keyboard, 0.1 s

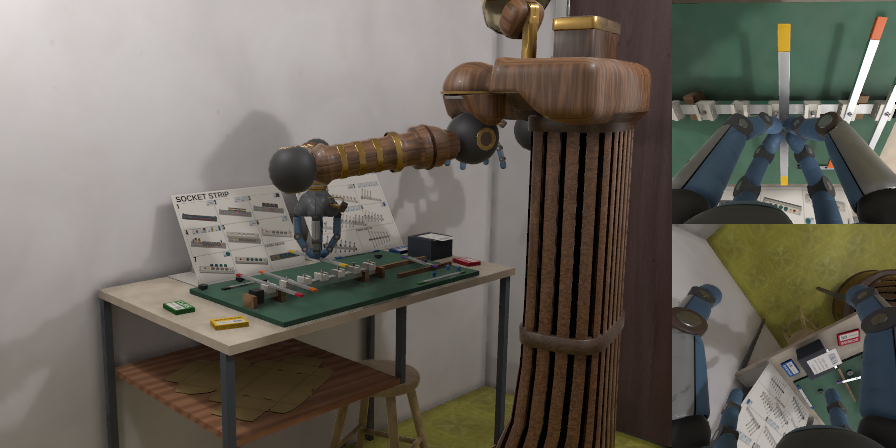R 516 254 2756, 0 100 0, -54 0 -84, 195, tips 0 -110 179, 109 0 179, 0 109 179, -109 0 179. L -53 444 2063, 0 100 1, -5 1 -100, 10, tips 0 14 178, 15 -2 178, 2 -15 178, -15 3 178. Base. Camera 573, 0 17 98, 100 0 0

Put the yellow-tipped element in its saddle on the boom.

L> a10 f4 s9 x10
